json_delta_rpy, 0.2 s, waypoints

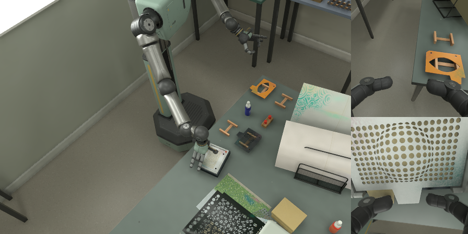R 562 -516 811, -5 2 -100, 6 -100 -2, 43, tips 0 -31 129, 23 98 133, 0 29 131, -23 99 132. L 532 245 964, 82 -6 -57, -8 -100 -1, 43, tips 0 31 129, 23 -102 129, 0 -30 131, -23 -102 129. Base. Camera 1072 -1165 2293, -43 43 -80, 82 55 -15

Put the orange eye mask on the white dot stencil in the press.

{"right": {"position": {"x": -8.2, "y": 6.1, "z": 24.6}, "rotation": {"roll": -0.5, "pitch": -4.2, "yaw": -1.5}, "grip": 0.36, "thumb": {"thumb_x": 0.0, "thumb_y": -1.0, "thumb_z": 0.0}, "index": {"index_x": 0.0, "index_y": 4.2, "index_z": -4.0}, "middle": {"middle_x": 0.0, "middle_y": 2.0, "middle_z": 0.0}, "ring": {"ring_x": 0.0, "ring_y": 3.6, "ring_z": -3.7}}, "left": {"position": {"x": 0.1, "y": -0.2, "z": 0.0}, "rotation": {"roll": -0.1, "pitch": 0.0, "yaw": 0.0}, "thumb": {"thumb_x": 0.0, "thumb_y": 0.4, "thumb_z": 0.0}, "index": {"index_x": 0.0, "index_y": -0.1, "index_z": -0.1}, "middle": {"middle_x": 0.0, "middle_y": -0.1, "middle_z": -0.1}, "ring": {"ring_x": 0.0, "ring_y": -0.1, "ring_z": -0.1}}, "base": {"forward": 0.0, "left": -0.1, "turn_left": 0.0}}
